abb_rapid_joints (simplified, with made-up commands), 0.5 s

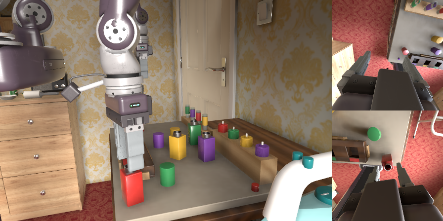R joints 12 28 37 122 1 -7 -28, 291 -239 111, 0 0 -100, 25 -97 0, 51. L joints 21 24 20 105 0 30 -21, 409 320 227, 1 0 -100, -1 -100 0, 94. Torso joints 808. Base. Camera 262 -658 291, 23 95 -22, 97 -25 -4
T_ROB_R: MoveAbsJ [12.2,28.0,36.8,122.2,1.3,-7.2,-27.8], v10, fine, tool0;
T_ROB_R: g_MoveTo 50.5;
T_ROB_L: MoveAbsJ [20.7,24.0,20.4,104.6,0.1,30.2,-21.3], v10, fine, tool0;
T_ROB_L: g_MoveTo 94.0;
Set_torso [808.0];
Set_base [0.0,0.0,0.0];

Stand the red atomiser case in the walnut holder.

T_ROB_R: MoveAbsJ [12.2,33.4,39.0,117.9,0.6,-10.4,-25.9], v60, fine, tool0;
